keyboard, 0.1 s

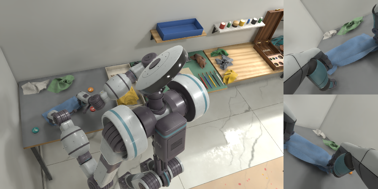R -285 1495 1049, -18 96 19, -65 -26 71, 0, tips 21 53 152, 30 65 156, 6 55 151. L -426 1510 881, 0 100 0, 79 0 -61, 42, tips 21 -27 154, 30 -89 154, 6 -89 155. Base. Camera 1531, 8 78 61, 99 -10 0

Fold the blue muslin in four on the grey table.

L> w2 x4 thumb 0 -4 0 index 0 2 0 middle 0 2 0
